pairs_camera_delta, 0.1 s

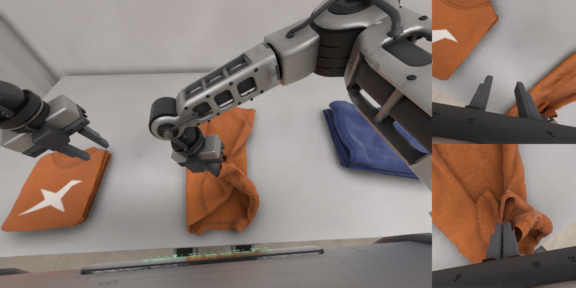R -2 71 438, 40 56 73, 91 -14 -40, 2. L -288 12 374, 17 46 87, 79 -60 16, 39. Base. Head -4 55. Camera 1275, 0 -57 -82

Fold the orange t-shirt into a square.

R: position x=-2 y=+1 z=+1 rotation rx=+3.0 ry=+1.8 rz=+1.8 grip=-2 | L: position x=+0 y=+0 z=+0 | base forward=+0 left=+0 turn_left=+0.0 | head pan=+0.0 tilt=-0.1
